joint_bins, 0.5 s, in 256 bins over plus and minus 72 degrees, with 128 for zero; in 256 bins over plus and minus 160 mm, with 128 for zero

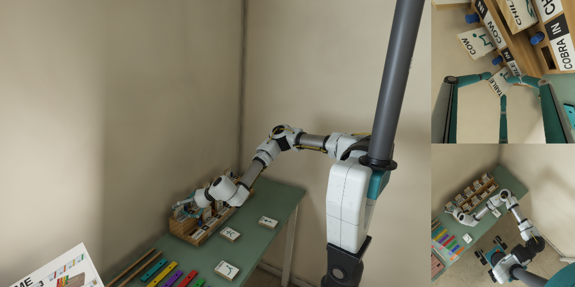R joints 87 13 -121 100 21 -65 -9, 687 105 128, 76 14 -63, -46 80 -38, 49, tips 0 -38 199, 14 8 195, -34 21 200. Torso joints 391. Base. Camera -147 762 847, 64 -68 -35, -73 -68 0

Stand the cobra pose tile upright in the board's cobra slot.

142 130 137 136 171 128 109 109 128 123 128 145 138 131 124 130 128 128 128 128 128
